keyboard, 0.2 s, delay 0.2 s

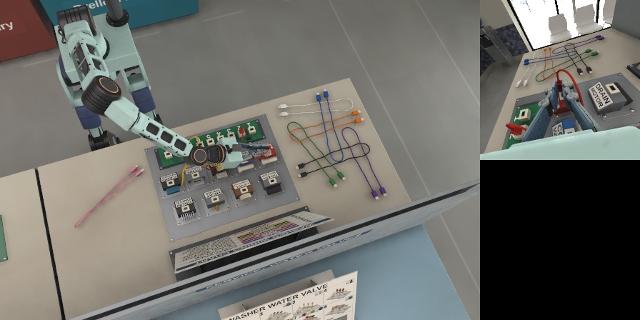R 137 1453 617, 85 44 28, 31 0 -95, 11. Base. Camera 1550, 3 93 37, 100 -3 0

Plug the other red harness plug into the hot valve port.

> d1 f3 l1 x11
